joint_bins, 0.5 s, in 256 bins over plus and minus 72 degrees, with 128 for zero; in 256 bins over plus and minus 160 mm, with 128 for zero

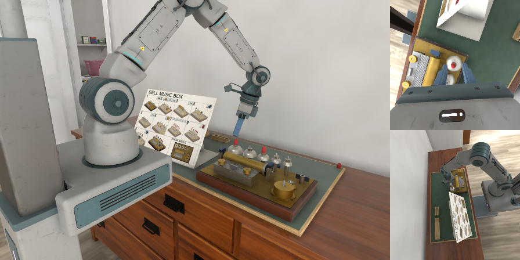R joints 8 38 -18 102 27 57 25, 515 -131 166, -11 26 -96, 91 41 0, 35. Torso joints 611. Base. Camera -273 -589 462, 72 62 -31, 65 -76 0

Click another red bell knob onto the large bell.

119 137 131 111 136 134 152 82 128 128 128 128
